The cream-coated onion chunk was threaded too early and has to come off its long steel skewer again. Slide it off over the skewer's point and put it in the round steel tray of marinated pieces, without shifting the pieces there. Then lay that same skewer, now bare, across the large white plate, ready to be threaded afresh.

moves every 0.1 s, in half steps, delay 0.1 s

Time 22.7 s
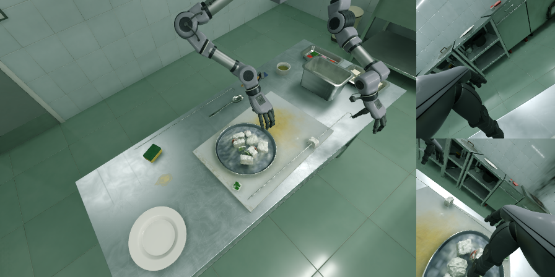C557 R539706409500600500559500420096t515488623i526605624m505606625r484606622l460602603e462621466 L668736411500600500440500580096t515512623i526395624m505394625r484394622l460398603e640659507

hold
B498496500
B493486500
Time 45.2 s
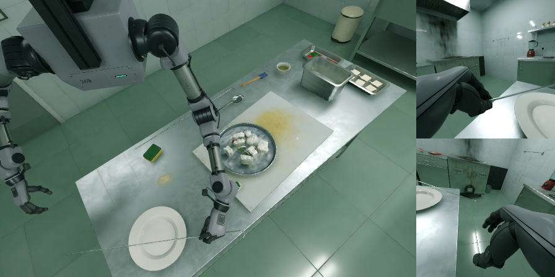C557 R289723323537593503508500400059t515510624i524584626m505584625r486584622l464584610e263631412 L464740286442574466490534593000t515460624i521450626m505453624r488457556l472459551e474676394

L471560539
L479568527
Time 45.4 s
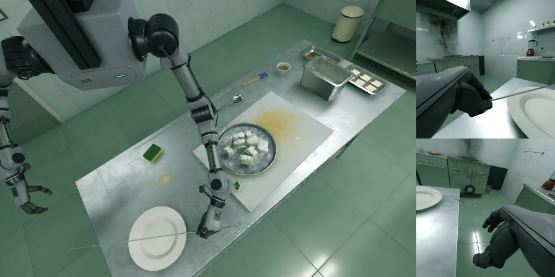C557 R289723323537593503508500400059t515510624i524584626m505584625r486584622l464584610e263631412 L461746291442574466488534593000t515460624i521450626m505453624r488457556l472459551e472677398

L489566515i500502499
L496554505
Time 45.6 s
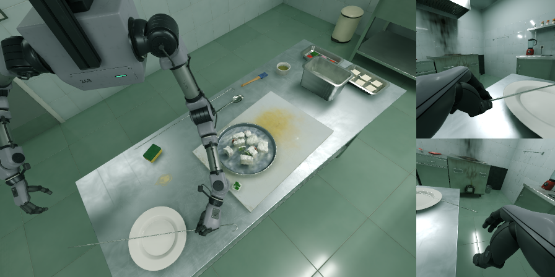C557 R289723323537593503508500400059t515510624i524584626m505584625r486584622l464584610e263631412 L459753294442574466488534593000t515460624i521450626m505453624r488457556l472459551e471677396

L501538502
L503524500
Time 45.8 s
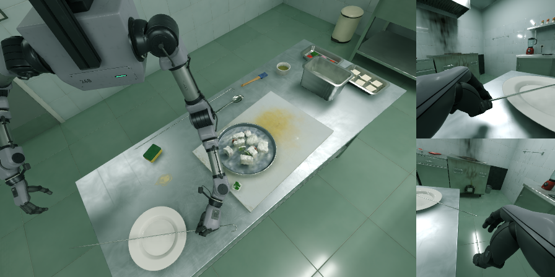C557 R289723323537593503508500400059t515510624i524584626m505584625r486584622l464584610e263631412 L458758294442574465488534593000t515460624i521450626m505453624r488457556l472459551e472677391

L500512500
hold
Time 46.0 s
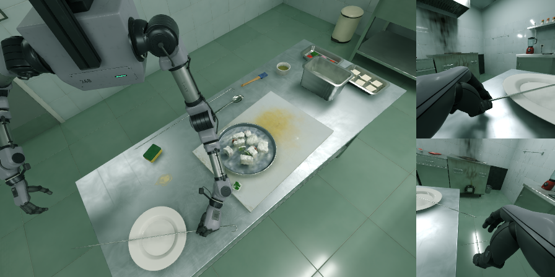C557 R289723323537593503508500400059t515510624i524584626m505584625r486584622l464584610e263631412 L459760294442574466488534593000t515460624i521449626m505453624r488457556l472459551e472676387

hold
hold
